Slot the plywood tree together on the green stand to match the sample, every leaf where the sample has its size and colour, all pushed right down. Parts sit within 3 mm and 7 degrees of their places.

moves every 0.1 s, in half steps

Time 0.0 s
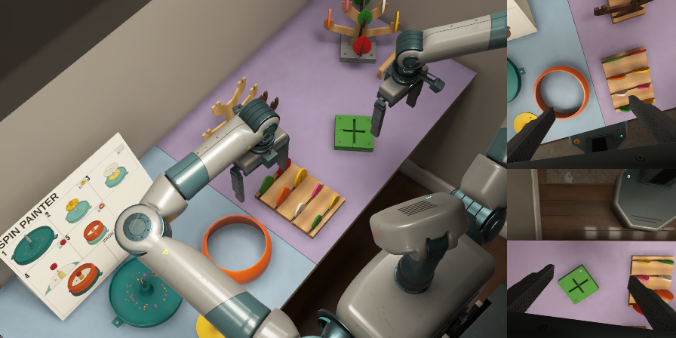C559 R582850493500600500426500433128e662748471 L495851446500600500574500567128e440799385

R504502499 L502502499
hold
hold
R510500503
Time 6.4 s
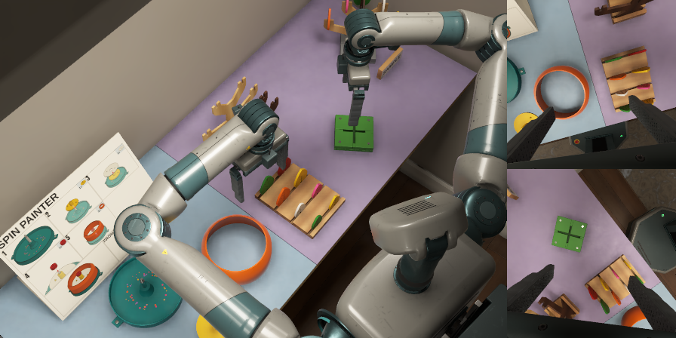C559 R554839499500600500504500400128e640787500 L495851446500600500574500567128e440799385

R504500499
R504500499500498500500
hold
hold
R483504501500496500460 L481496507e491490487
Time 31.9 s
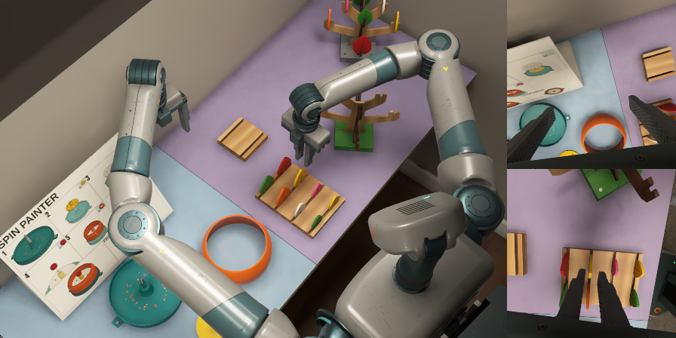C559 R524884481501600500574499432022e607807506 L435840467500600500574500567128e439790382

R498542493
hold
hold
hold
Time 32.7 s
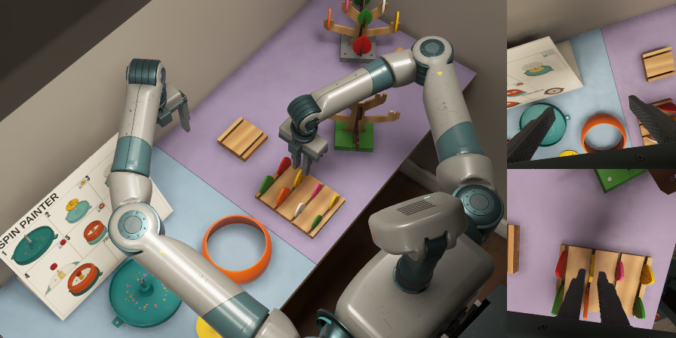C559 R523893480500600500577500436022e606811506 L435840467500600500574500567128e439790382

R502548499
R502538499
hold
R504512499
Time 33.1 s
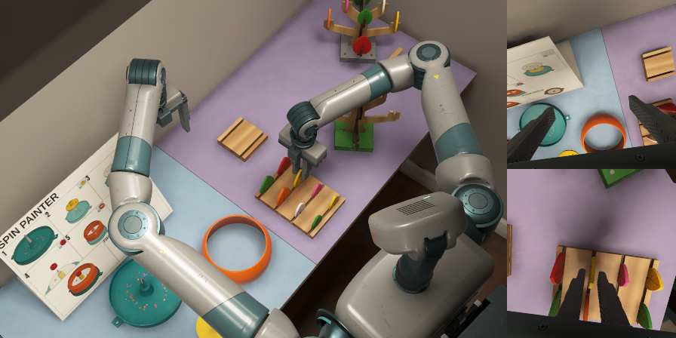C559 R523899480500600500577500436022e605815506 L435840467500600500574500567128e439790382

hold
R504502499
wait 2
R502500499500498500478
hold
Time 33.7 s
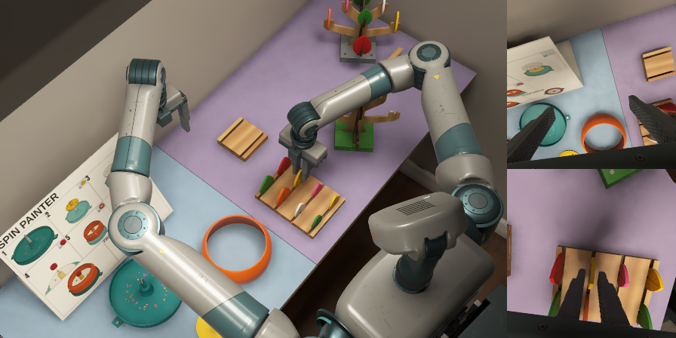C559 R523899480500600500577500436017e605816506 L435840467500600500574500567128e439790382

hold
hold
R504490499
R504468499
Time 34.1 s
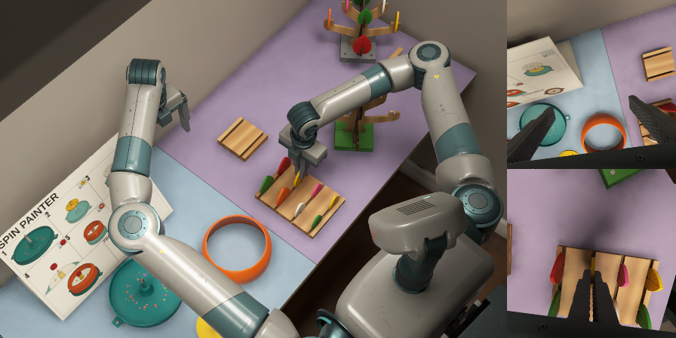C559 R523898480500600500577500437005e605815506 L435840467500600500574500567128e439790382

R508436502499498502500
R517404507500494500500e502450501 Le516514524
R531386516500488500500e516442501
R550380528500486500500e540438500
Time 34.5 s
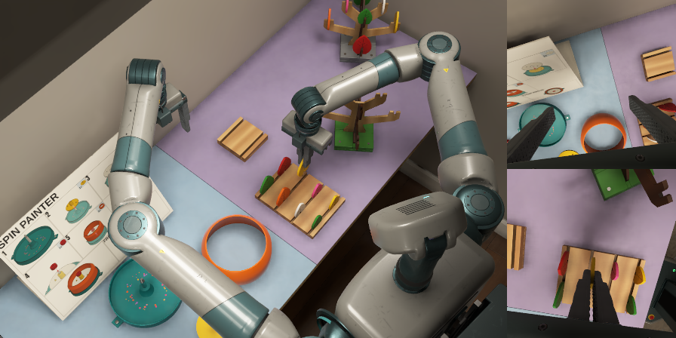C559 R525885481500600500579500439005e609808506 L435840467500600500574500567128e439790382

R566386537500484500500
R578394545500482500500
R585398549501480498500
R589400550499480498500
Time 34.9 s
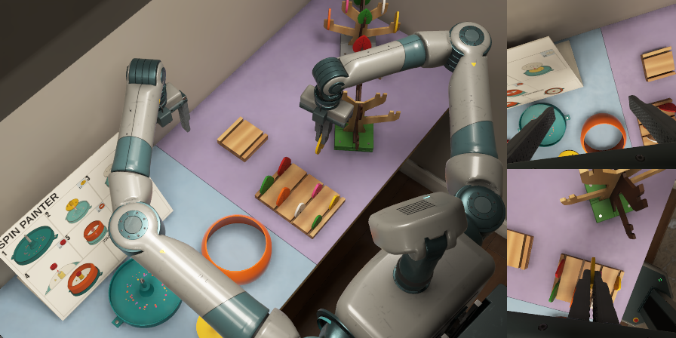C559 R538864489499600500586501449005e623799505 L435839467500600500574500567128e439790382

R592404553499480498500
R592406553500480500500
R596410555500480500500e562480483
R598412555500478500500e558480482
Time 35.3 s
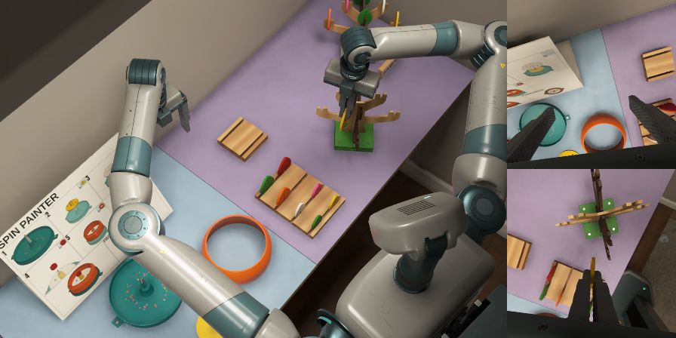C559 R551850497499600500591501458005e639795502 L435840467500600500574500567128e439790382

R601416558501478498500e551484482
R603422561501478498500e550488482
R608436562501480498500
R614452566501480498500
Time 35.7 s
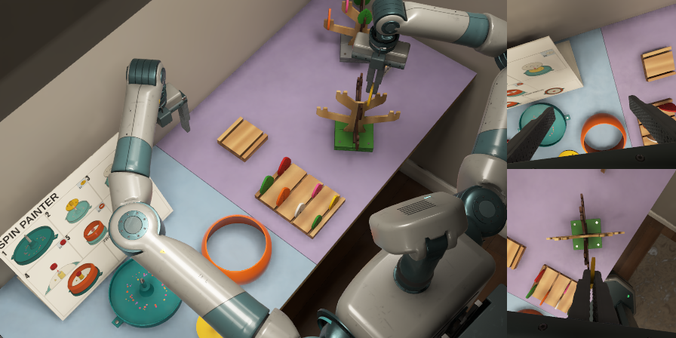C559 R570836508499600500596500471005e653793497 L435840467500600500574500567128e439790382

R614486566500480500500
R608528562500480500500
R591572553501482498500
R569606540502482499500
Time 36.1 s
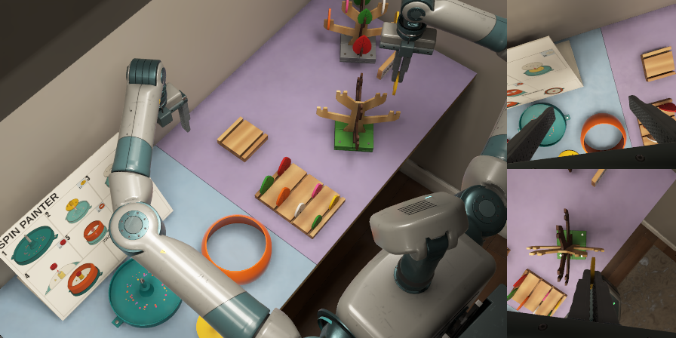C559 R587840518500600499598500482005e666799491 L435839467500600500574500567128e439790382

R544624526502482499500
R529628515502484501500
R517612507502488501500
R510588501499492502500
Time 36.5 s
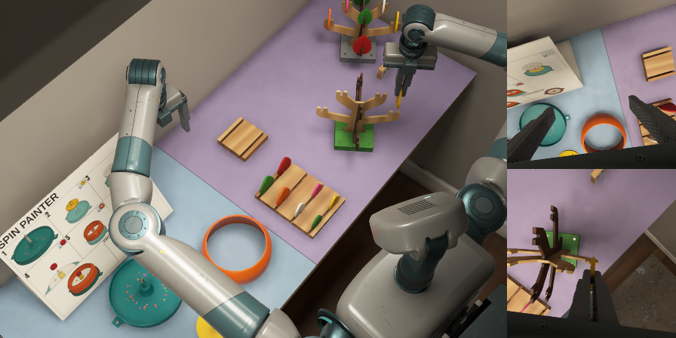C559 R592860521500600500600500491005e673805488 L435840467500600500574500567128e439790382

R506558500499494502500
R504530499
hold
R502504499502500501500
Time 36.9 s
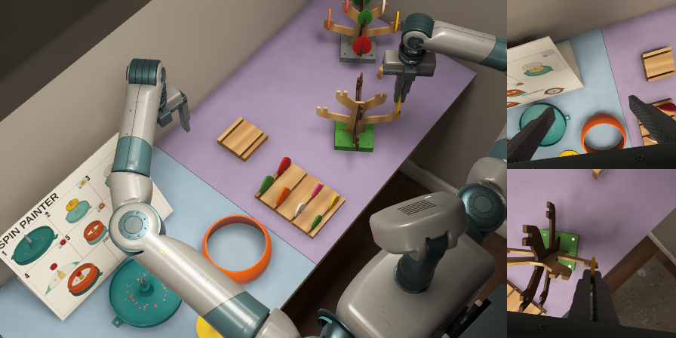C559 R592866521500600499600500493005e674807487 L435840467500600500574500567128e439790382

hold
hold
hold
R504506501
R504510501500502500500
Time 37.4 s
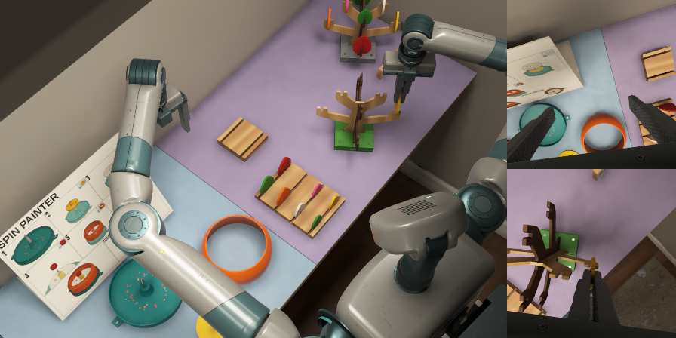C559 R592866521500600500600500493005e674807487 L435840467500600500574500567128e439790382

R504514499e469492518
R502516499
R502516499
R502516499
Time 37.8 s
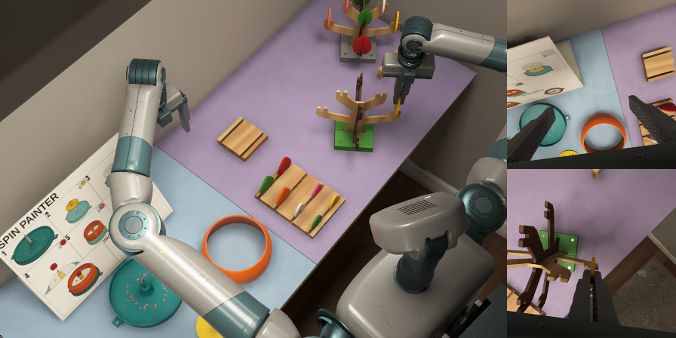C559 R592868521500600500600500492005e674807487 L435840467500600500574500567128e439791382

R504516499
R504516499
R504516499
R502518499
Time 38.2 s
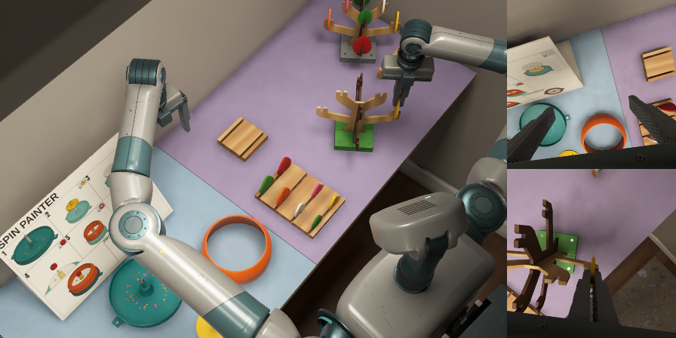C559 R592870521500600500600500492005e674807487 L435840467500600500574500567128e439790382

R502518501
R502518501
R504516499
R504516499
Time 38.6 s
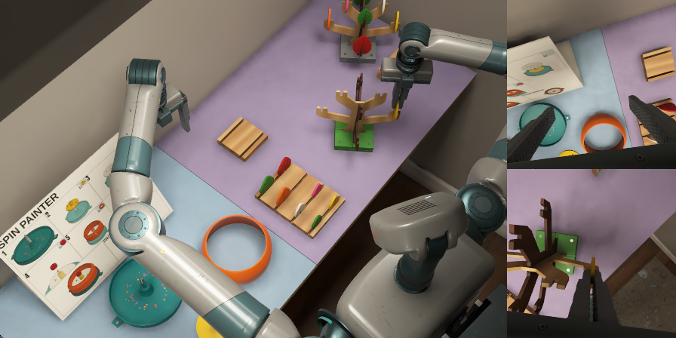C559 R592873521500600500600500492005e674808487 L435840467500600500574500567128e439790382

R504516499
R504516499
hold
hold
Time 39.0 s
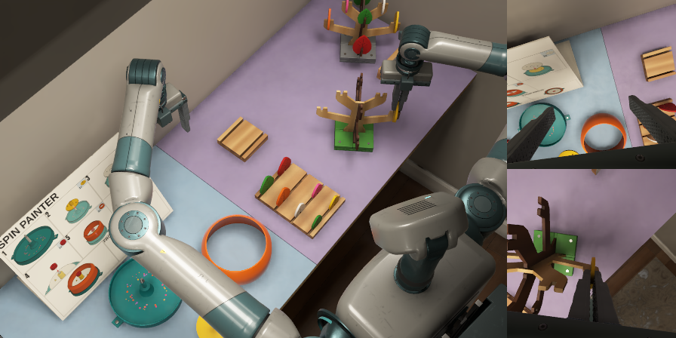C559 R592875521500600500600500492005e674808487 L435840467500600500574500567128e439790382

R502504499
hold
hold
R502502501500500500517
hold
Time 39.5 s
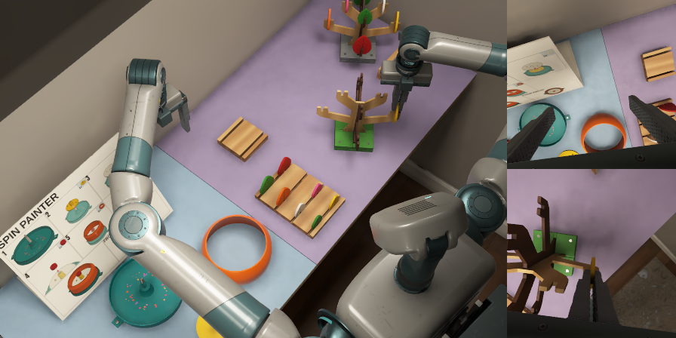C559 R592875521500600500600500492005e674808487 L435839467500600500574500567128e439791382

hold
hold
hold
hold
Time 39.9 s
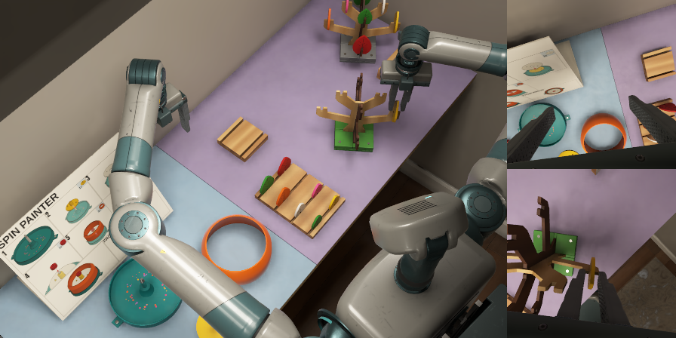C559 R592875521500600500600500492022e674808487 L435840467500600500574500567128e439791382

hold
hold
R504490499
R504468499
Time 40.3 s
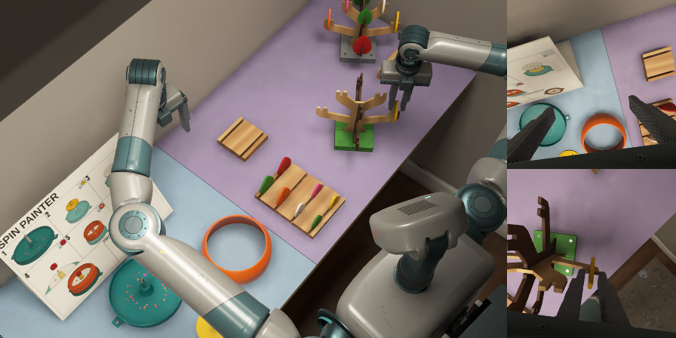C559 R592875521500600500600500492022e674808487 L435840467500600500574500567128e439791382

R502434499500502500500
R501400498500506500500
R492376493499510502500
R484366485500512500500
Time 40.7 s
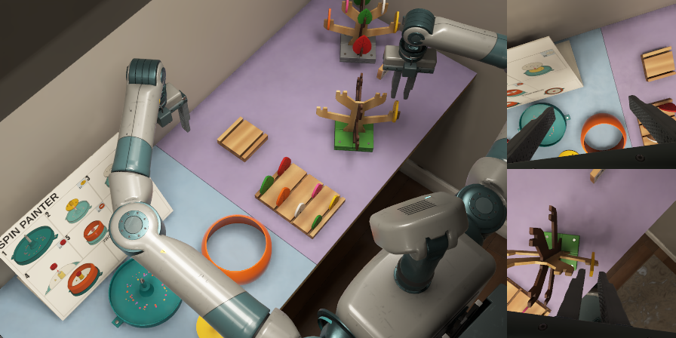C559 R591858520500600501599500488022e673806487 L435839467500600500574500567128e439790382

R465374470498514499500
R443390455498516499500e415448545
R418426439498518499500
R401466428500520500500
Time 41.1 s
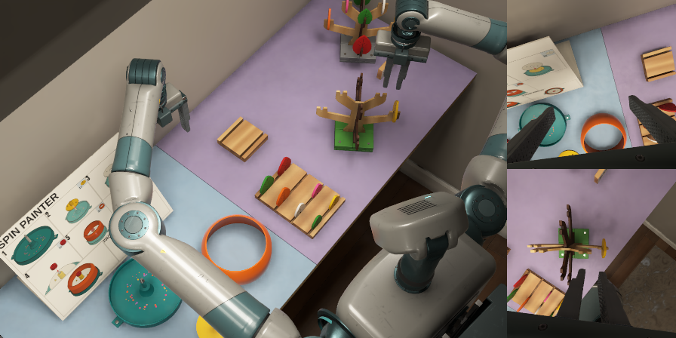C559 R580841513500600500598500479022e665799492 L435839467500600500574500567128e439790382

R394508422500520500500
R392538421500520500500
R396558424498522501500e387492543
R399570425498522501500
